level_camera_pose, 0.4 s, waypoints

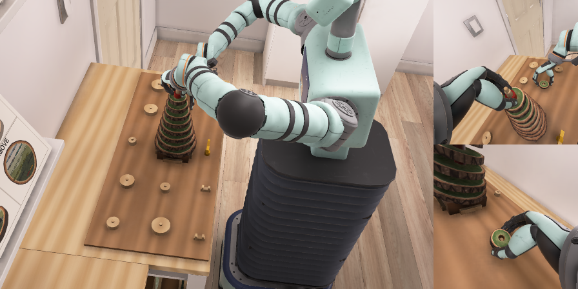R -11 1048 1170, 12 91 -39, -95 0 -30, 40, tips 13 12 105, 20 65 106, 6 64 106. L -28 829 994, 21 94 27, 82 -2 -58, 19, tips 13 -22 105, 18 -54 106, 3 -53 105. Base. Camera 1083, 7 72 69, 99 -10 0
R497762543512591461405500470040t500500500i500500500m500500500 L493707498521594527582498442019t500500500i500500500m500500500 B500500500

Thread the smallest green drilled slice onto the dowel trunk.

R497758543512591461405500470037t500502500i500499500m500499500 L493707498521594527582499442016t500498500i500501500
